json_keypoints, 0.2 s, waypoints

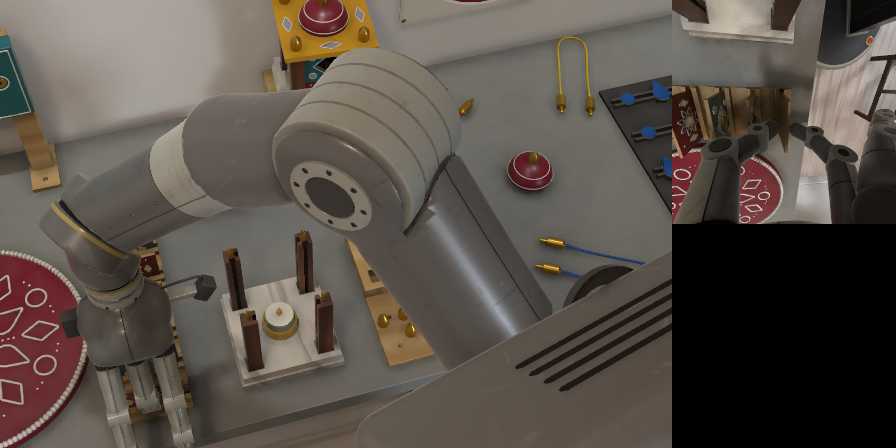R 464 275 889, -12 3 -99, -96 23 12, 14, tips 0 -20 176, 30 117 164, 0 17 178, -30 125 157. Base. Camera -81 334 1931, 50 -29 -82, -49 -87 1
{"arm": {"points": [478.0, 271.9, 1008.4, 479.9, 271.0, 887.2, 447.2, 278.8, 891.4], "thumb": [0.0, -19.7, 176.0], "index": [30.3, 117.2, 163.6], "middle": [0.0, 17.5, 177.8], "ring": [-30.3, 124.8, 156.9]}, "base": [0.0, 0.0, 0.000]}

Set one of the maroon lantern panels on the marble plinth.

{"arm": {"points": [478.0, 271.9, 1004.7, 476.4, 271.9, 884.0, 451.0, 278.0, 887.2], "thumb": [0.0, -15.2, 176.0], "index": [30.3, 125.0, 156.4], "middle": [0.0, 13.5, 177.8], "ring": [-30.3, 125.0, 157.0]}, "base": [0.1, 0.0, 0.000]}
